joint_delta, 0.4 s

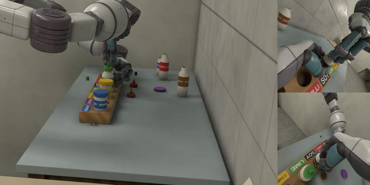R joints 104 6 -83 83 105 -70 -49, 602 272 147, 0 -2 -100, -52 85 -1, 26, tips 22 35 153, 34 81 154, 8 82 154. L joints 56 70 -53 96 158 -48 -24, 605 278 80, -35 -89 -30, -93 36 0, 41, tips 21 -27 153, 34 -88 154, 9 -89 154. Torso joints 455. Base. Camera 1040 -1432 554, -17 94 -29, 98 20 7

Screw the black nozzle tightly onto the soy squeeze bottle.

R544559432633298668968485t502524492i498488497m499488495 L500500499500499501501485t502475494i499511498m499513496 B500500500
